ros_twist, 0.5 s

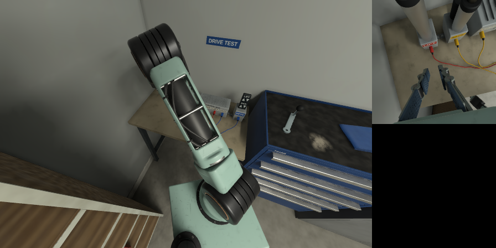R 661 132 178, 23 -15 -96, -53 -85 1, 28. Camera -7 121 713, 60 -12 -79, -20 -98 0

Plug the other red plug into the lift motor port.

twist: {linear: {x: -0.012, y: 0.006, z: 0.014}, angular: {x: 0.00, y: 0.00, z: 0.00}}
gripper: {position: 0.028}
